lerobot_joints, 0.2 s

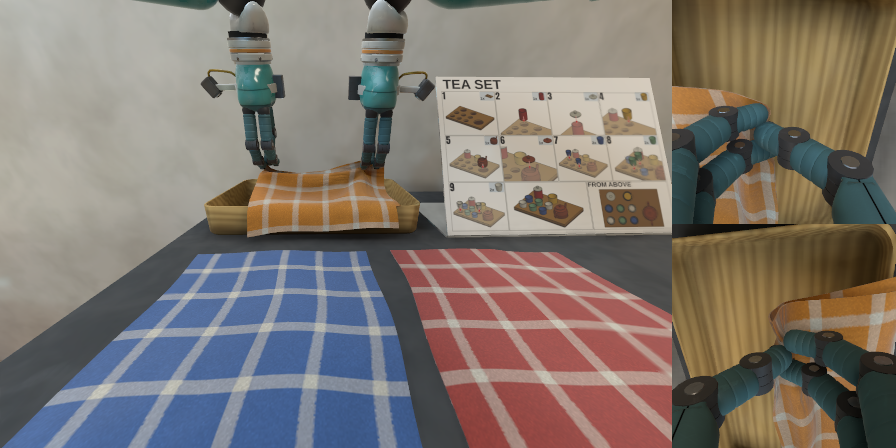R joints 107 42 -67 80 76 -88 -120, 624 -65 919, 26 1 -97, -97 -1 -26, 0, tips 0 -3 142, 12 8 143, -12 2 147. L joints 106 49 -67 81 -102 87 55, 636 126 924, 26 0 -97, 97 1 26, 0, tips 0 -11 139, 12 -19 145, -12 -9 144. Torso joints 409. Base. Head 0 23. Camera 192 0 974, 92 0 -39, 0 -100 0
{"right_j1.pos": 106.9, "right_j2.pos": 41.9, "right_j3.pos": -66.8, "right_j4.pos": 79.7, "right_j5.pos": 76.2, "right_j6.pos": -87.9, "right_j7.pos": -120.0, "right_grip.pos": 0, "right_thumb_x.pos": 0.0, "right_thumb_y.pos": -3.4, "right_thumb_z.pos": 142.2, "right_index_x.pos": 11.5, "right_index_y.pos": 8.0, "right_index_z.pos": 143.0, "right_middle_x.pos": -11.5, "right_middle_y.pos": 2.1, "right_middle_z.pos": 146.8, "left_j1.pos": 105.8, "left_j2.pos": 49.3, "left_j3.pos": -67.1, "left_j4.pos": 80.9, "left_j5.pos": -101.9, "left_j6.pos": 86.7, "left_j7.pos": 55.2, "left_grip.pos": 0, "left_thumb_x.pos": 0.0, "left_thumb_y.pos": -10.9, "left_thumb_z.pos": 139.3, "left_index_x.pos": 11.5, "left_index_y.pos": -18.8, "left_index_z.pos": 145.4, "left_middle_x.pos": -11.5, "left_middle_y.pos": -9.2, "left_middle_z.pos": 143.5, "t1.pos": 408.8, "forward.pos": 0.0, "left.pos": 0.0, "turn_left.pos": 0.0, "pan.pos": 0.0, "tilt.pos": 22.9}

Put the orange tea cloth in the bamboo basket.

{"right_j1.pos": 105.9, "right_j2.pos": 40.4, "right_j3.pos": -67.7, "right_j4.pos": 76.3, "right_j5.pos": 73.0, "right_j6.pos": -84.5, "right_j7.pos": -121.8, "right_grip.pos": 0, "right_thumb_x.pos": 0.0, "right_thumb_y.pos": 15.7, "right_thumb_z.pos": 129.9, "right_index_x.pos": 11.5, "right_index_y.pos": -1.0, "right_index_z.pos": 138.5, "right_middle_x.pos": -11.5, "right_middle_y.pos": -21.2, "right_middle_z.pos": 133.5, "left_j1.pos": 104.7, "left_j2.pos": 47.8, "left_j3.pos": -68.0, "left_j4.pos": 77.9, "left_j5.pos": -105.0, "left_j6.pos": 83.1, "left_j7.pos": 53.8, "left_grip.pos": 0, "left_thumb_x.pos": 0.0, "left_thumb_y.pos": -23.7, "left_thumb_z.pos": 129.4, "left_index_x.pos": 11.5, "left_index_y.pos": -1.8, "left_index_z.pos": 138.5, "left_middle_x.pos": -11.5, "left_middle_y.pos": 2.7, "left_middle_z.pos": 137.2, "t1.pos": 408.8, "forward.pos": 0.0, "left.pos": 0.2, "turn_left.pos": 0.0, "pan.pos": 0.0, "tilt.pos": 22.9}
